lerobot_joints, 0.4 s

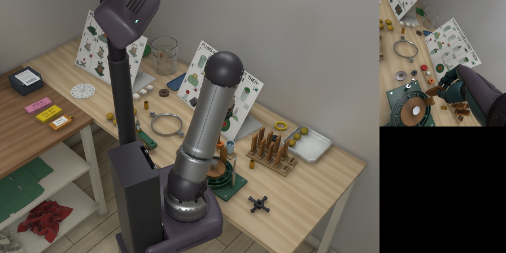R joints -22 23 24 123 17 2 -32, 345 335 237, -2 -1 -100, 54 84 -2, 6, tips 15 37 125, 21 59 126, 3 58 125, -10 40 66, -22 39 59. Torso joints 746. Base. Camera -295 -740 1391, 32 66 -68, 90 -43 1
{"j1.pos": -22.4, "j2.pos": 22.9, "j3.pos": 24.3, "j4.pos": 122.5, "j5.pos": 17.1, "j6.pos": 1.5, "j7.pos": -31.9, "grip.pos": 7, "thumb_x.pos": 14.6, "thumb_y.pos": 37.1, "thumb_z.pos": 124.8, "index_x.pos": 21.1, "index_y.pos": 59.0, "index_z.pos": 125.5, "middle_x.pos": 3.4, "middle_y.pos": 57.9, "middle_z.pos": 124.6, "ring_x.pos": -9.8, "ring_y.pos": 40.1, "ring_z.pos": 65.8, "little_x.pos": -21.5, "little_y.pos": 38.8, "little_z.pos": 59.4, "t1.pos": 746.4, "forward.pos": 0.0, "left.pos": 0.0, "turn_left.pos": 0.0}

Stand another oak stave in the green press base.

{"j1.pos": -18.2, "j2.pos": 32.7, "j3.pos": 28.8, "j4.pos": 123.6, "j5.pos": 12.7, "j6.pos": -7.7, "j7.pos": -36.1, "grip.pos": 0, "thumb_x.pos": 14.3, "thumb_y.pos": 43.3, "thumb_z.pos": 123.0, "index_x.pos": 20.8, "index_y.pos": 56.2, "index_z.pos": 124.6, "middle_x.pos": 3.7, "middle_y.pos": 55.1, "middle_z.pos": 123.5, "ring_x.pos": -9.9, "ring_y.pos": 40.1, "ring_z.pos": 65.7, "little_x.pos": -21.3, "little_y.pos": 38.8, "little_z.pos": 59.5, "t1.pos": 746.4, "forward.pos": -0.1, "left.pos": 0.0, "turn_left.pos": 0.0}
